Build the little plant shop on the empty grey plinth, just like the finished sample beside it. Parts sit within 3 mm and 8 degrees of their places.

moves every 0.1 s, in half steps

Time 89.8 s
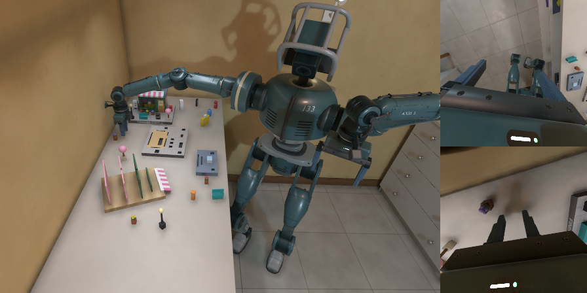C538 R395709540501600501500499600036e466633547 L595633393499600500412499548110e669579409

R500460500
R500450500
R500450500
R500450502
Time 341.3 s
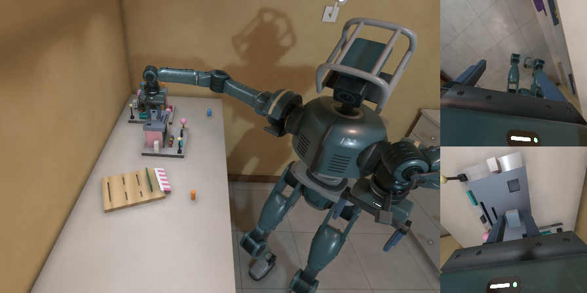C538 R438678531501600501400501502037e512627530 L595633345499600500427499568110e670579342

R503456486500496502515
R510452467499494504500
R517464446496492507500
R523484427496488509500
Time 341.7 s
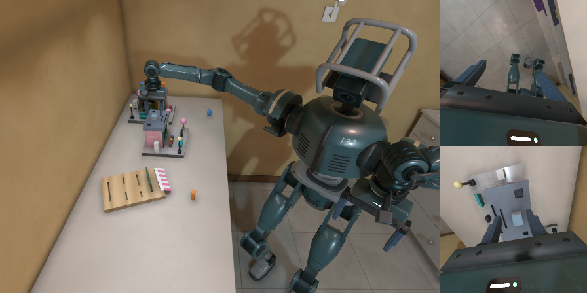C538 R439669524498600500400498497052e514625533 L595633345499600500427499568110e670579342

R529504412495486511500e527498527
R531520405495486511500e524498520
R531528403495486513500e521496517
R532534407495486511500
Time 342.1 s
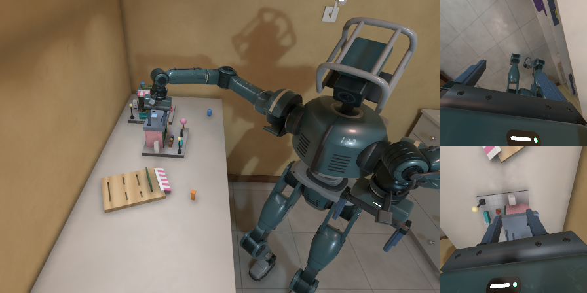C538 R446672504488599497402488487052e520624537 L595633345499600500427500568110e670578342

R530536408495486511500
R527540410495486511500
R527542410497486512500
R529544410497486512500
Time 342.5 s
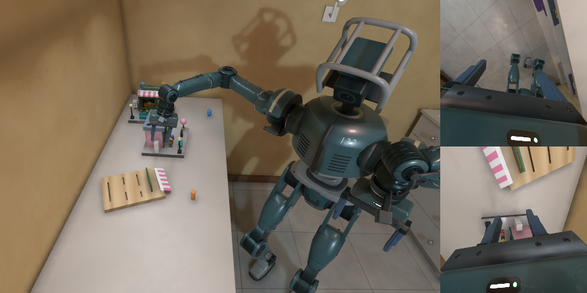C538 R451681485480598493405479477052e519624537 L595633345499600500427500568110e670578342

R528546414497486512500
R528552416497486512500
R525554420497488512500
R522556431500490510500
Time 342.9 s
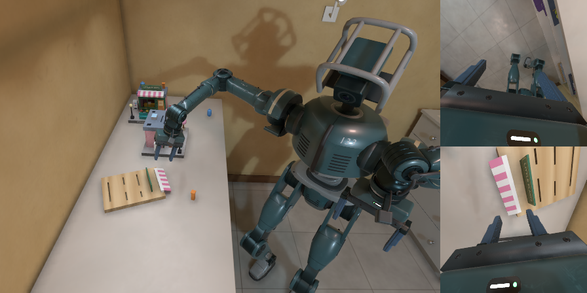C538 R457692467472595489410470468052e514626533 L595633345499600500427499568110e670578342

R517556446500492508500
R510548465499494506500
R506536483
R503518495
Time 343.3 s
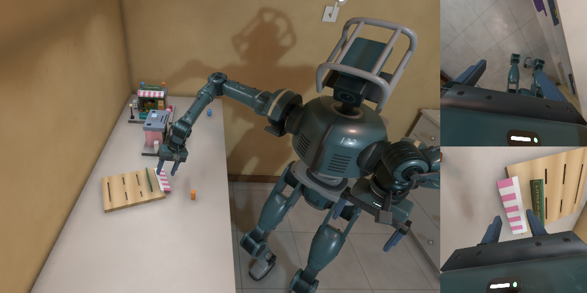C538 R459702458468594488413466464052e510629529 L595633345499600500427499568110e670578342

hold
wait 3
R498500500
hold
R498500500
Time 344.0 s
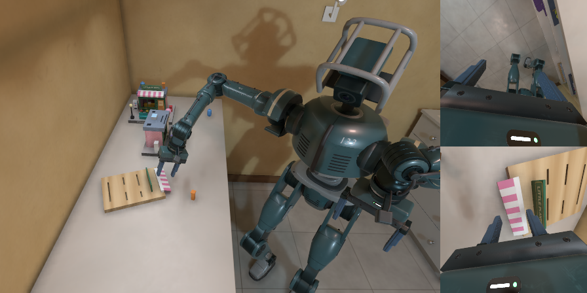C538 R459703458468594488413466464052e510629528 L595633345499600500427499568110e670578342

hold
hold
hold
R492516498502498500500
R485532494501498502500
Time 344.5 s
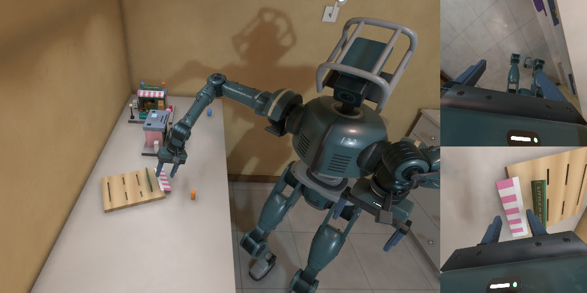C538 R458705458468594488413466463052e509629528 L595633345499600500427499568110e670578342

R485536494
R489528495
R494518499
R496512499
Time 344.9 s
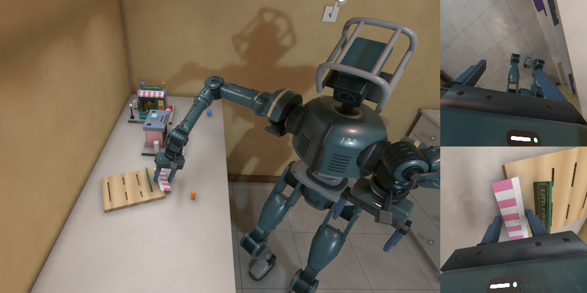C538 R456710457467594488414465463052e507632525 L595633345499600500427499568110e670578342

R498506500
hold
R498504500500500500481
hold
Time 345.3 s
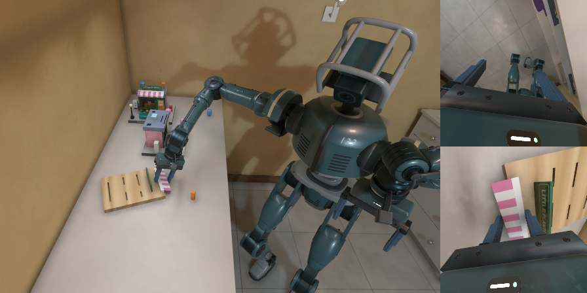C538 R456711457468594488414465463045e507632525 L595633345499600500427499568110e670578342

hold
R500500500
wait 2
R500500500501500496500
R500498500504500493500
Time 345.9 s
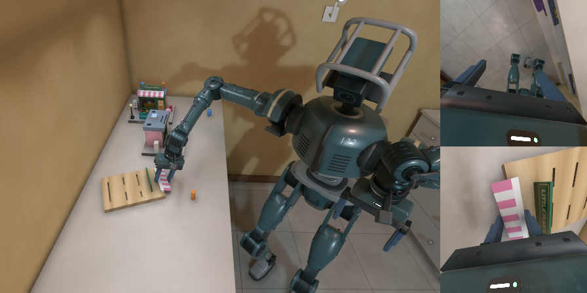C538 R456711457469594489413467463044e507632524 L595633345499600500427499568110e670578342

R500494500
R500488500
R500482500
R500478500
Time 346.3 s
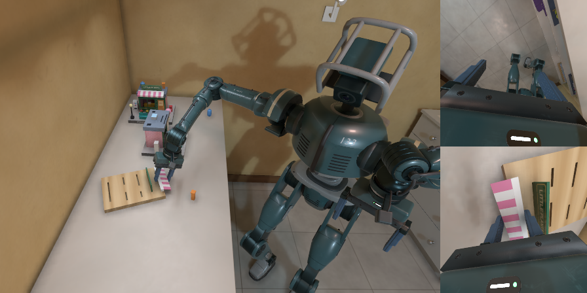C538 R456709457471595490412469463044e507632524 L595633345499600500427499568110e670578342

R500484500
hold
hold
hold
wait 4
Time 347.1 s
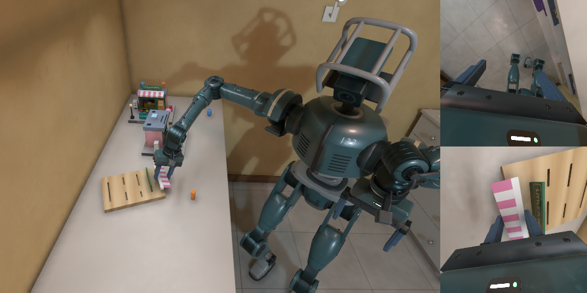C538 R456707457471595490412469463044e507631525 L595633345499600500427499568110e670578342

R500476502
R500450510500502500500
R499428529500504500500
R499420549500506500500
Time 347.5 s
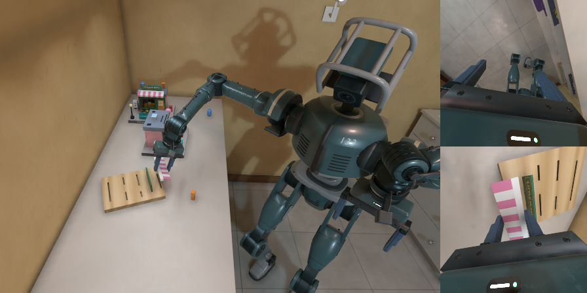C538 R456695461470595490412469465044e510629528 L595633345499600500427499568110e670578342

R497426567500510500500
R496436579500512498500e547482546
R494444587500514498500e548490542
R495450589500514500500e552488541
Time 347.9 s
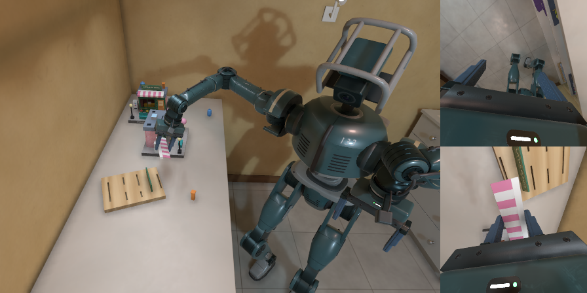C538 R455681478470595493409469473044e519625537 L595633345499600500427499568110e670579342

R496456594500514500500
R496460596500514500500
R493464597500516500500
R493468597500516500500
